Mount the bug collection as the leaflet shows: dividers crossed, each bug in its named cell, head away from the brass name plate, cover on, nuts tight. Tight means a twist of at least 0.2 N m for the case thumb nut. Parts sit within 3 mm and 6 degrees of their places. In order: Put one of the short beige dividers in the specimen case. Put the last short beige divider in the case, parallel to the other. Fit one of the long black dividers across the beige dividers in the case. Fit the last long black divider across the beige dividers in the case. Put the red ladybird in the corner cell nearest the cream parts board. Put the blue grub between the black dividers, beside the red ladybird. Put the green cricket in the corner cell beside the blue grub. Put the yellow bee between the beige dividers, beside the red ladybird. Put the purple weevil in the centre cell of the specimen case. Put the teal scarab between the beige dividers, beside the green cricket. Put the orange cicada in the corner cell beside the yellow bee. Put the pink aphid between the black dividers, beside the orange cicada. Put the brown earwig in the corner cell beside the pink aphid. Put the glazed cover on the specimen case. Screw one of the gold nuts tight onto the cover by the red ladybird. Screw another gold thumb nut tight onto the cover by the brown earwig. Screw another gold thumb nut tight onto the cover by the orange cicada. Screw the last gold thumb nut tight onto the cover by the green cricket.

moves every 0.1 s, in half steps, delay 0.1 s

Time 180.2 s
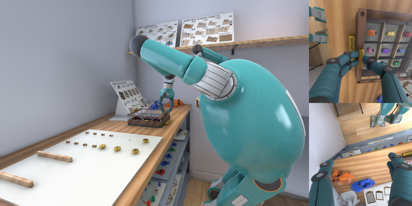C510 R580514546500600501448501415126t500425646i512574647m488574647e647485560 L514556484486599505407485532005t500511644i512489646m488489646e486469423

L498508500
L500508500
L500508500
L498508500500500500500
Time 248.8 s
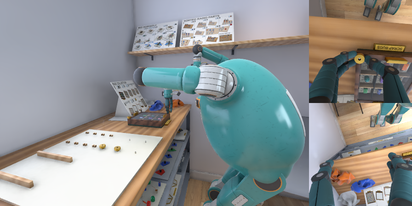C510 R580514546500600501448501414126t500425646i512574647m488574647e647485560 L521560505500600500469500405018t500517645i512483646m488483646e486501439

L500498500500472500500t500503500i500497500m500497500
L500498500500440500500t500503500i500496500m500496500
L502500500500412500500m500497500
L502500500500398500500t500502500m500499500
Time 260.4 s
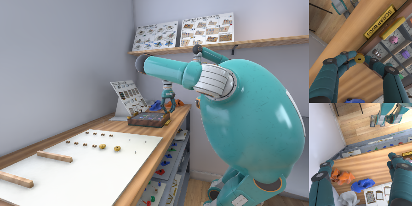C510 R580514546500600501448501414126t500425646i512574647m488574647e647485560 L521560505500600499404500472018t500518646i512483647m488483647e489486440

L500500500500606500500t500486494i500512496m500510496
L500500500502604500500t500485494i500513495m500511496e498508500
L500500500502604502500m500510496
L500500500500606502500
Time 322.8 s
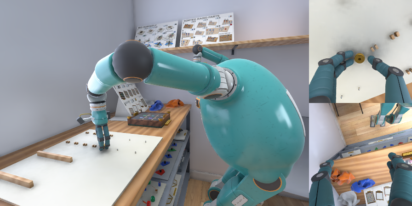C510 R580514546500600501448501414126t500425646i512574647m488574647e647484560 L444569398500600500445500584034t500526646i512475647m488476647e488492341

hold
Lt500496500i500504500m500505500
Lt500495500i500505500m500506500
L500500500500498500500t500495500i500505500m500506500
Lt500495500i500505500m500506500
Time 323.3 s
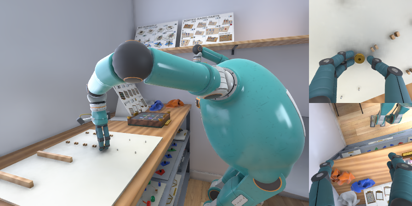C510 R580514546500600501448501414126t500425646i512574647m488574647e648484560 L444569398500600500445500584028t500523645i512478647m488479647e488492341

L500500500500502500500t500495500i500505500m500506500
Lt500495500i500505500m500506500
Lt500500499i500505500m500501499
L500496500t500496498i500503499m500504498
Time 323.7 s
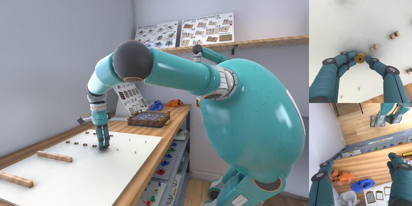C510 R580514546500600501448501414126t500425646i512574647m488574647e648484560 L444569398500600500445500584019t500519646i512483647m488483648e488492341

L500492500t500490496i500506497m500509496
L500482500t500484494i500509496m500512496
L500474500t500484494i500510496m500512496
L500472500m500512496
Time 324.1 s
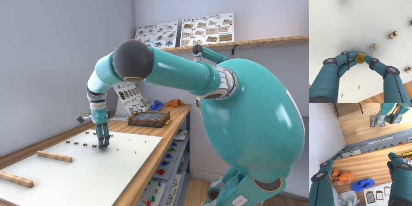C510 R580514546500600501448501415126t500425646i512574647m488574647e648484560 L444567398500600500445500584017t500518645i512484646m488485647e488492341

L500476500i500511496m500513495
L500484500
hold
hold
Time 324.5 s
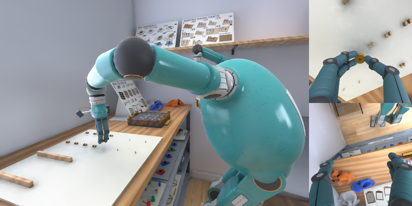C510 R580514546500600501448501414126t500425646i512574647m488574647e648484560 L444562398500600500445500584016t500517645i512484646m488484647e489491341

hold
L500482502500494500500
L503462508500486500500
L507448525500474500500
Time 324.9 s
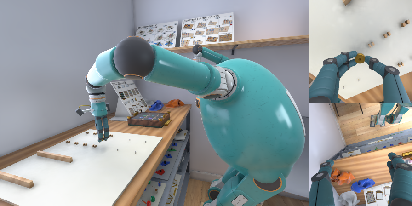C510 R580514546500600501448501414126t500425646i512574647m488574647e648484560 L444559399500600500443500582016t500517645i512484646m488485647e489490341

L511446547500462500500
L516458575500452500500
L520474595500448500500
L522488604500444498500e457502571
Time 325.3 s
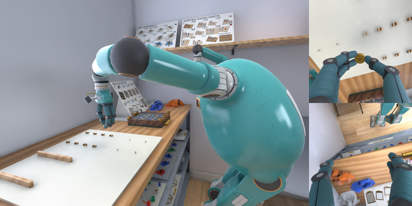C510 R580514546500600501448501414126t500425646i512574647m488574647e647484560 L446550411499600500421500561016t500517645i512484646m488485647e486489345

L523496608500442498500e458498581
L525500610500442500500
L525500610500442500500
L523500610502440500500
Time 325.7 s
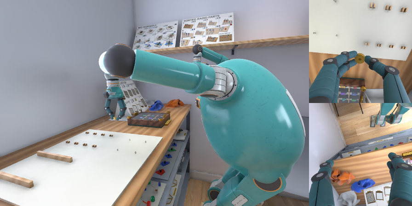C510 R580514546500600501448501414126t500425646i512574647m488574647e647485560 L451549435500600499403500523016t500517645i512484646m488485647e477490362

L523500610502440500500
L523500610500442500500
L523500608500442500500
L525500608500442500500
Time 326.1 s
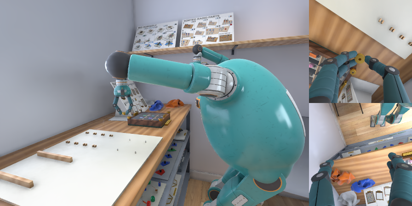C510 R580514546500600501448501414126t500425646i512574647m488574647e647485560 L456549456500600499401500484016t500517645i512484646m488485647e471491383

L525500608500442500500e507496608
L523500610502442500500e515496607
L523498610502442500500e523500606
L525500608500442500500e533498609
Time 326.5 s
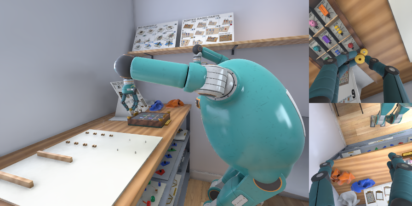C510 R580514546500600501448501414126t500425646i512574647m488574647e647485560 L461549483500600499421500439016t500517645i512484646m488485647e473490407

L525500608500442500500e543502610
L523500610502442500500
L521504606502444502500
L519514589500452502500
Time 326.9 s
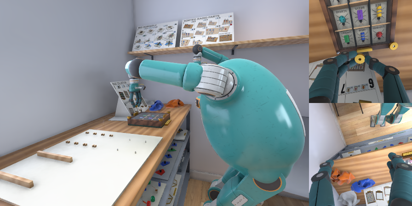C510 R580514546500600501448501415126t500425646i512574647m488574647e647484560 L467549507501600499454500411016t500517645i512484646m488485647e482491432

L515518571500460500500
L509524553502468500500
L505528532502478502500
L499526514500486502500
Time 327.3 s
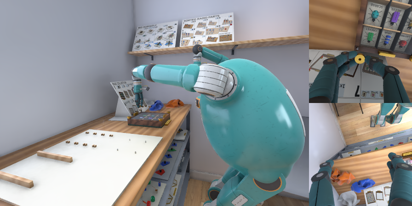C510 R580514546500600501448501415126t500425646i512574647m488574647e647484560 L470553521501600499481500402016t500517645i512484646m488485647e498497452

hold
L500504502
hold
hold
